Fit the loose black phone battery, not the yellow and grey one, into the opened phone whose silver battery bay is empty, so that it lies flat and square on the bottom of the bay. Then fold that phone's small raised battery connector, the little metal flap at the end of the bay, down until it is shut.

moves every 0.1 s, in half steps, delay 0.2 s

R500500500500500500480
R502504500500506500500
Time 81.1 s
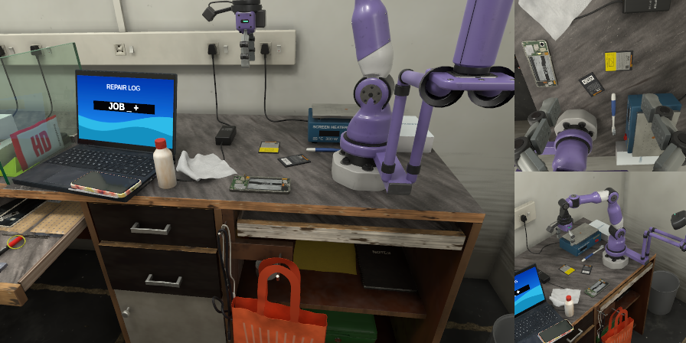C528 R495536463500600500513500599082

R506508498500516500500
R512518493500532500500
R519530489500550500500
R525538485500568500500
R529544482500580500500
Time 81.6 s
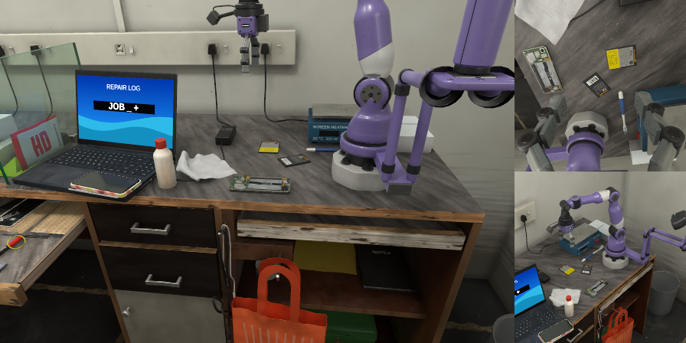C528 R497540461500600500536500593061

R531548482500586500500
R531550482500588500500
R531550482498590500500
R531550482498588500500
R529550482500588500500
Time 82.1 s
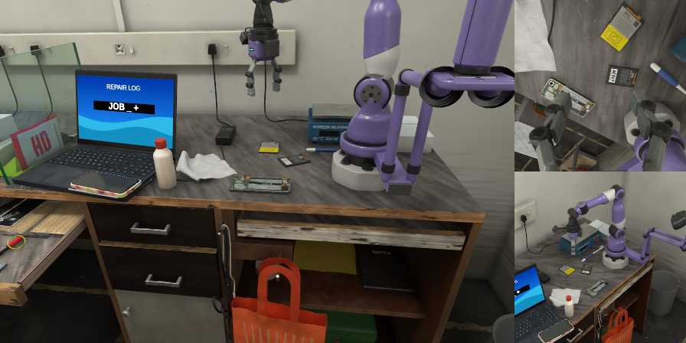C528 R505553456500600500592500538062

R527550485500588500500
R527552485500588500500
R527552485500590500500
R525554485498590500500
R523554487498588500500
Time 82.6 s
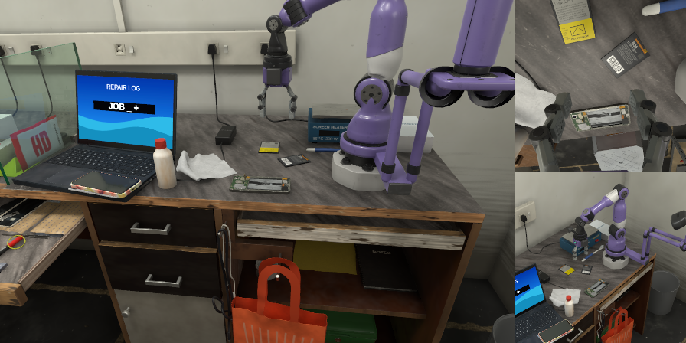C528 R513568452500600501590501457062

R519556489500580500500
R518556491500570500500
R514554493500552500500
R510548495500532500500
R506536496500516500500
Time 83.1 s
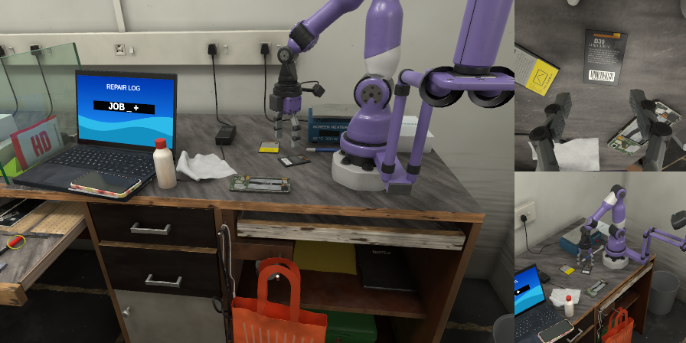C528 R518584449500600500542500409062

R502524498500506500500
R500512500
R500504500
hold
hold
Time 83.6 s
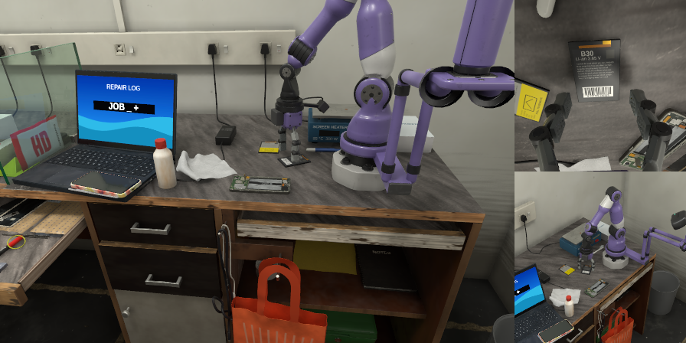C528 R519590448500600500535500406062

hold
R498504502
R496508502
R496514502
R496518502
R498516502
R500510500
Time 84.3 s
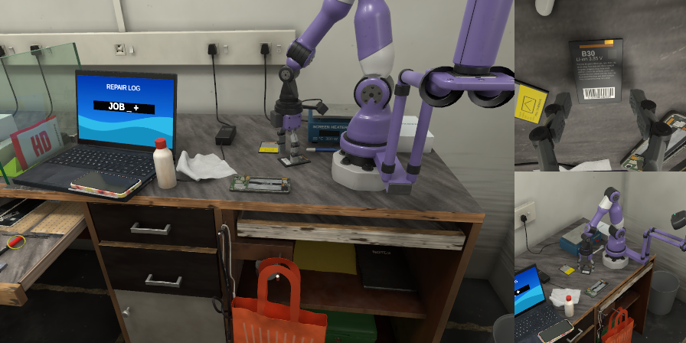C528 R518592449500600500535500406062

R500506500
hold
hold
R500498500500500500485
hold
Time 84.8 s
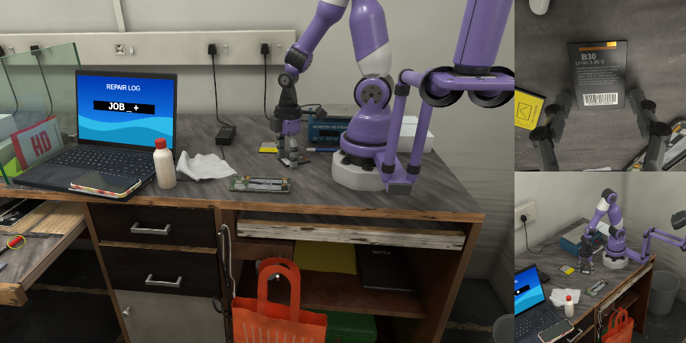C528 R518594449500600500535500406062

R500500500
hold
hold
hold
hold
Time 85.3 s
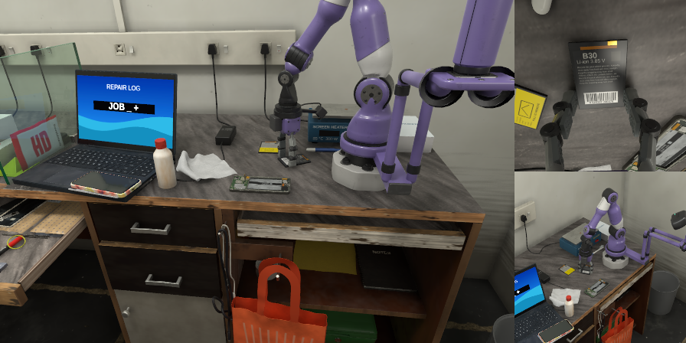C528 R518593449500600500535500406049

hold
R500500500
hold
hold
hold
R500500500
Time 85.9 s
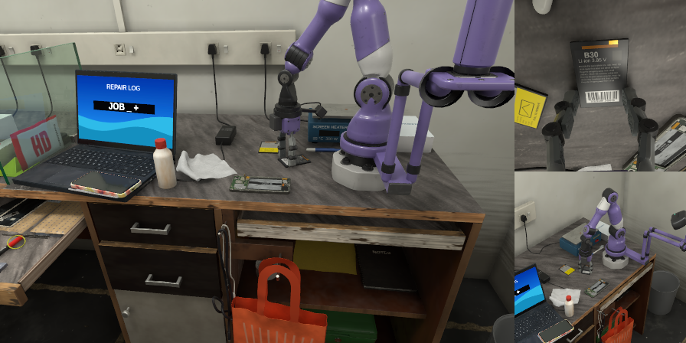C528 R518593449500600500535500406047

hold
hold
hold
hold
R500500500500500500514
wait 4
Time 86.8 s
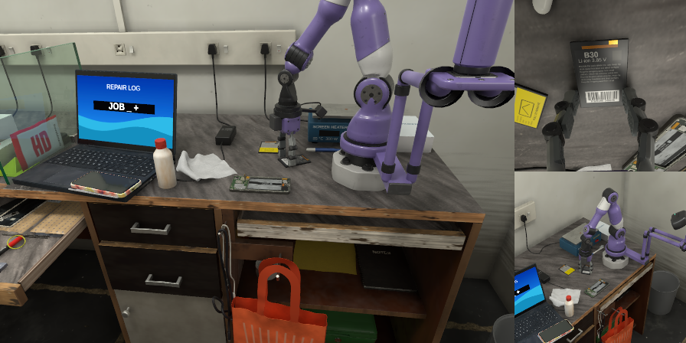C528 R518593449500600500535500406056

hold
R500502500
R502506498
R502508498
hold
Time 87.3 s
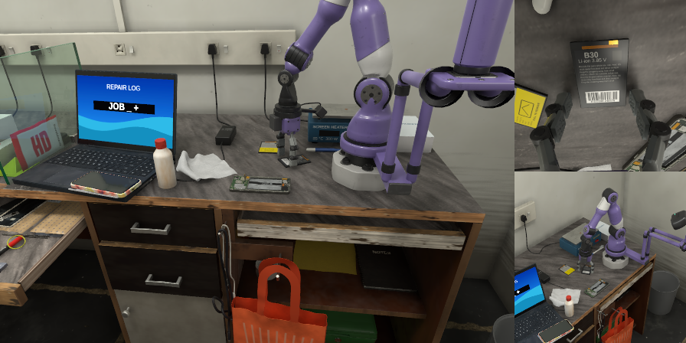C528 R518594449500600500535500406061

hold
hold
R502500500500498500500
R502500498500498500486
hold
hold
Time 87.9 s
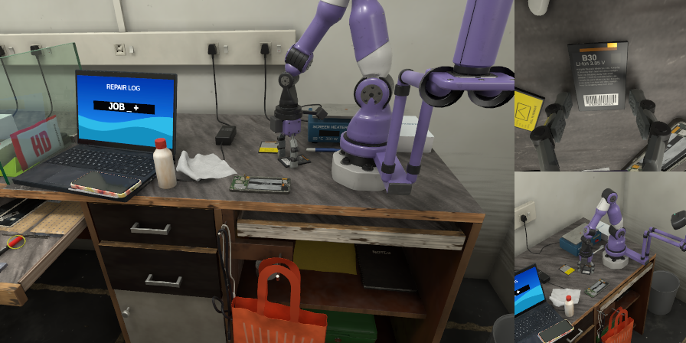C528 R518594449500600500536500407061

hold
hold
hold
hold
R500500500500500500495
hold
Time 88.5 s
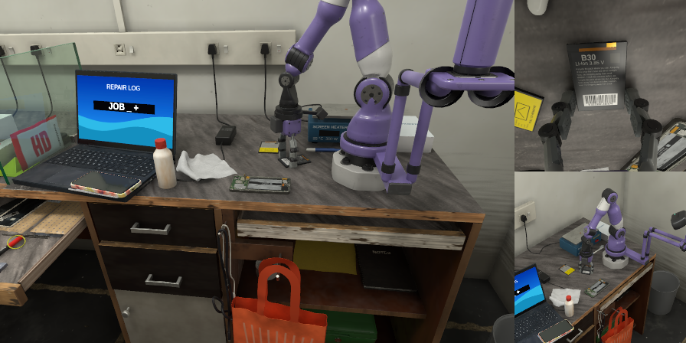C528 R518594449500600500536500407051

hold
R500494500500496500500
R500488500500488500500
R500476500500470500500
R498466498498452502500
R495462488498428502500
R493464478498410502500
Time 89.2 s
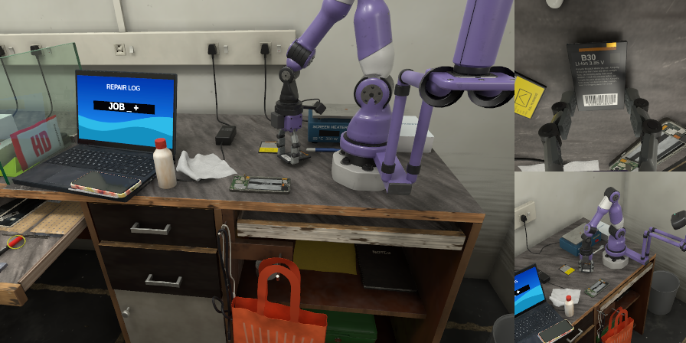C528 R518588448499600499561500421051

R488474465496402502500
R484486457496398500500
R483494453496398500500
R483498451494398500500
R483502451494398498500
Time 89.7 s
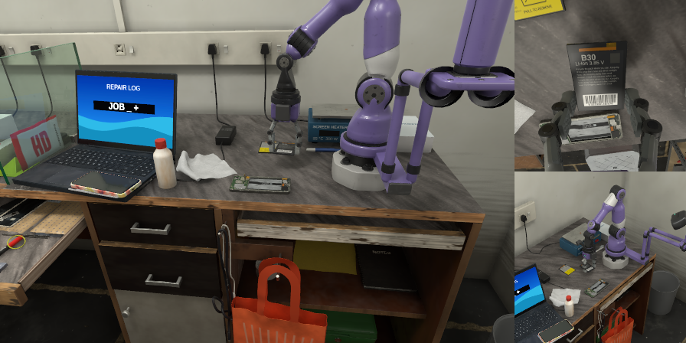C528 R515583439500600497600500494051

R483502453494398498500
R485500453496398498500
R485500453496398498500
R483504453496406498500
R484508457498416498500
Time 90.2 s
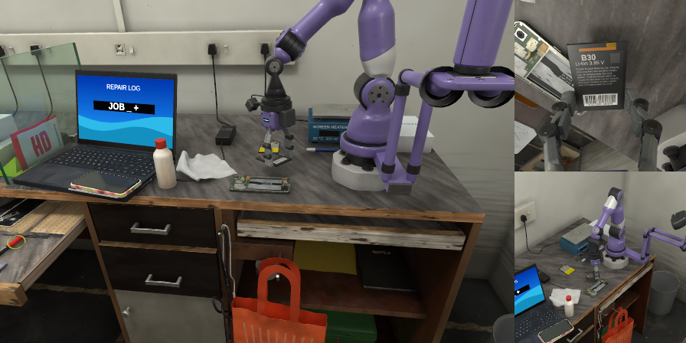C528 R510583424507600496554500584051

R488516467498436498500
R493524476498456498500
R495522488500478500500
R498514496
R500508500
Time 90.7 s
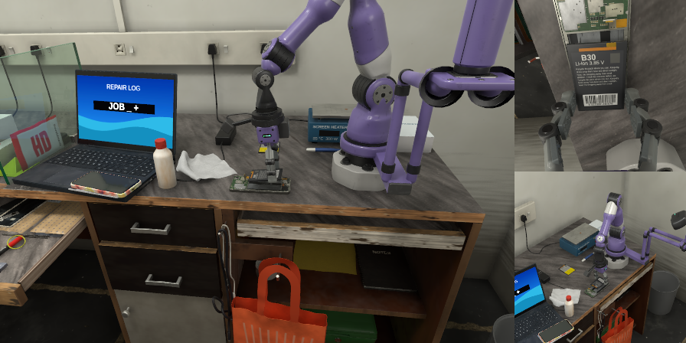C528 R508588417510599499513500599051

R500502500500500500500
hold
hold
R498506502
R496512504
R496512504
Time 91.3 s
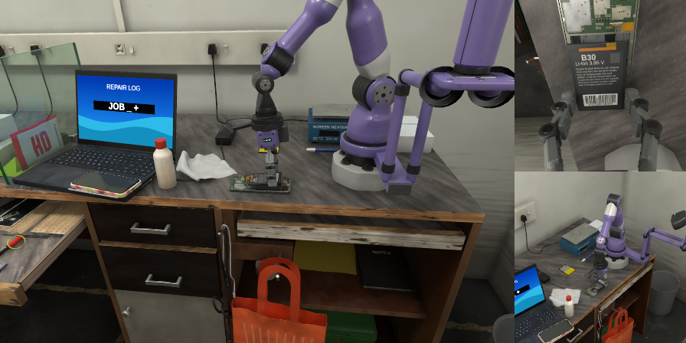C528 R508589417510599499512500599051

R498512502
R500508500
R502506500
hold
hold
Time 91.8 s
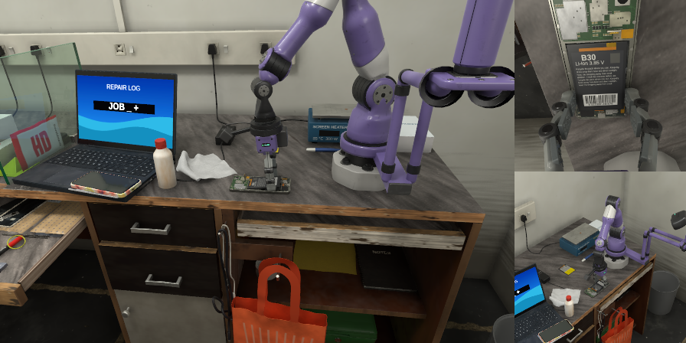C528 R507592418510599499513500599051

hold
hold
R500500500500502500510
R500500500500502500507
hold
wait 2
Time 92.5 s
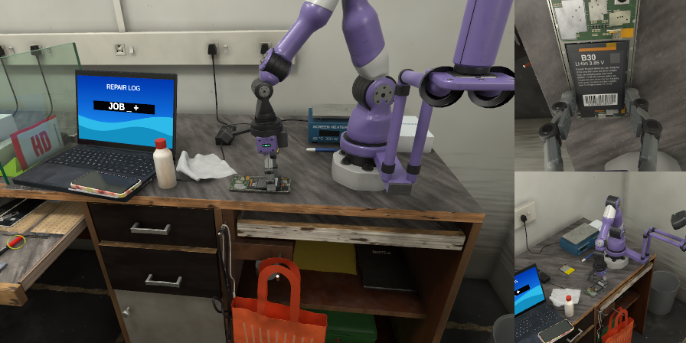C528 R507592418510599499513500599051

hold
hold
hold
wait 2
R500494500500500504500
R498486500500500506460
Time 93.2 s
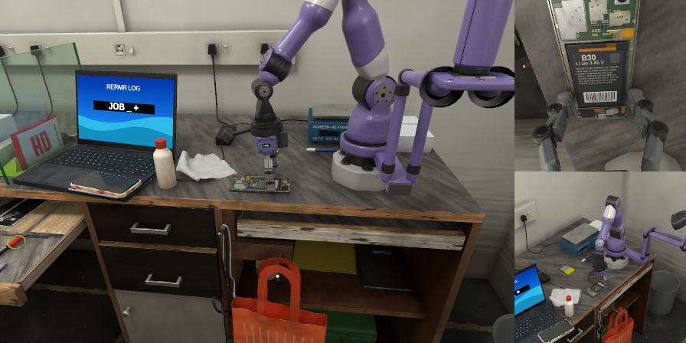C528 R507592418510599499513500599058

R494472502501500510460
R488464505503500516460
R468474510503500520500
R449488515503498522500
R439496517503500522460
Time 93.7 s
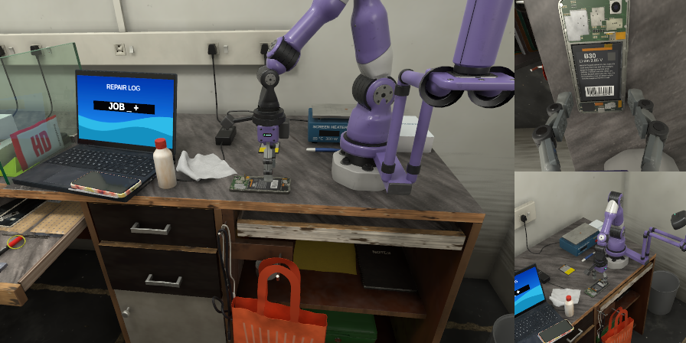C528 R503585419498600500513500599053

R439500517503500522465
R447506517503500522500
R459512512503500520500
R476514507501500514500
R494514502500500508500
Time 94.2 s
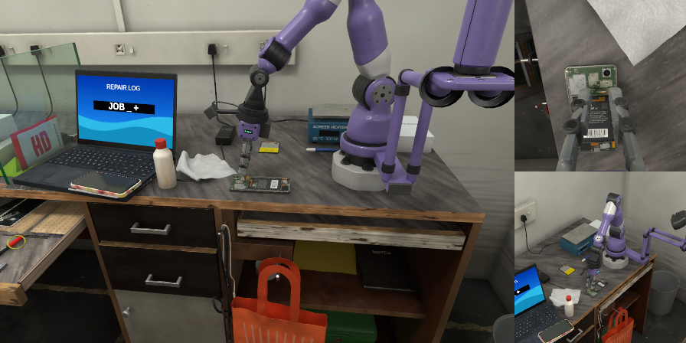C528 R488587424477597503513500599001

hold
R500504500500500502500
hold
hold
R502500500
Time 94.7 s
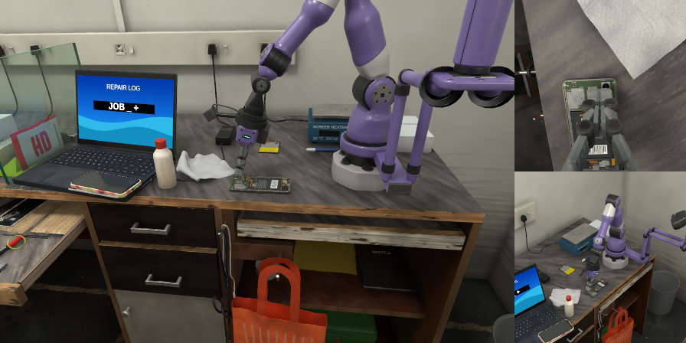C528 R488588424475597503513500599000

R506500498
R508500498
R510500499
R512500499
R510502499
R510504499
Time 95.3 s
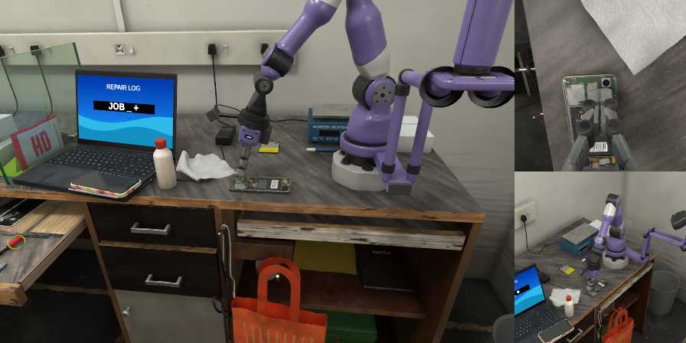C528 R490588424474597503513500599000

R510506497
R508506498
R506508500
R504508500
R502508500
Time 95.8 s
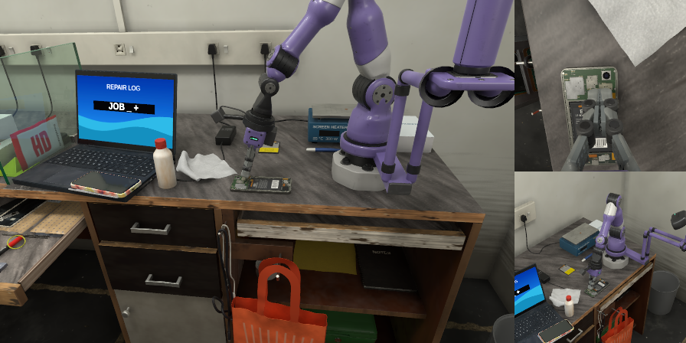C528 R492590423474597503513500599000

R502508500
R502508500
R500508500
R500500500
hold
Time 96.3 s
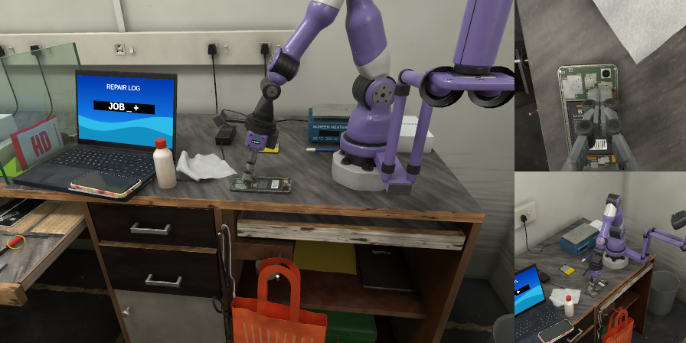C528 R493591423475597503513500599000

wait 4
R500492500500500496500
R500480500499500490540
R502460500499500484540
R502444500497500480540
R502438500497500476540
R502440500497500476540
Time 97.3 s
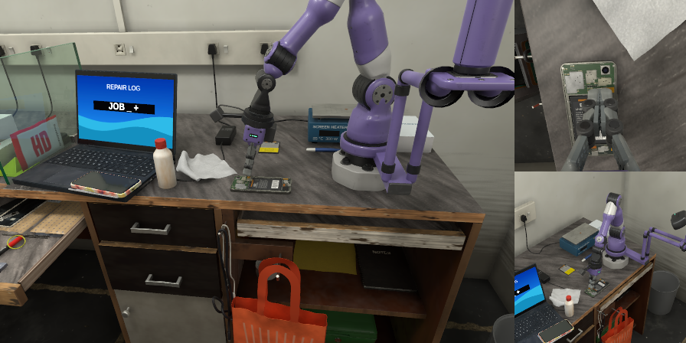C528 R493585423483599502513500599006

R502454500497500482540
R502472500499500488540
R502488500500500492500
hold
hold
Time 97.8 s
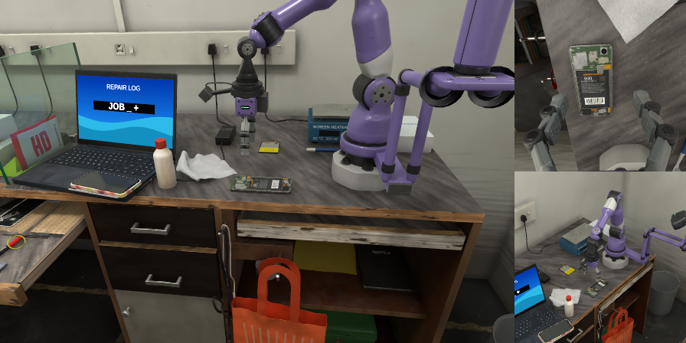C528 R494572423499600500513500599082

hold
hold
hold
hold
hold
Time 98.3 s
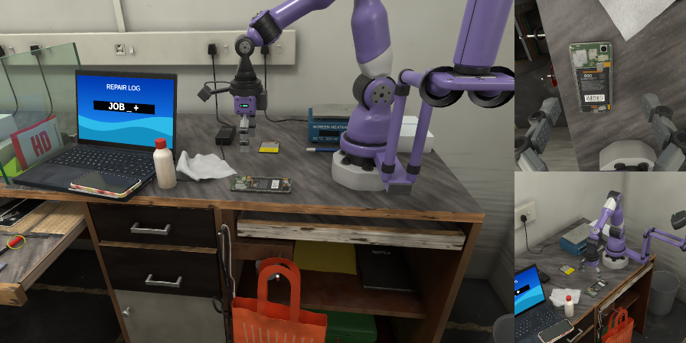C528 R494572423500600500513500599081

hold
hold
hold
hold
hold
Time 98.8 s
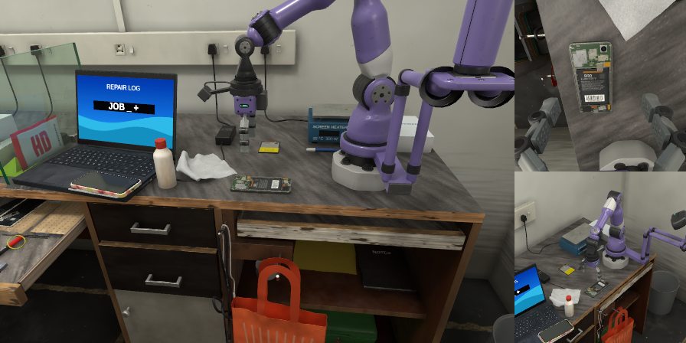C528 R494572423500600500513500599081

done
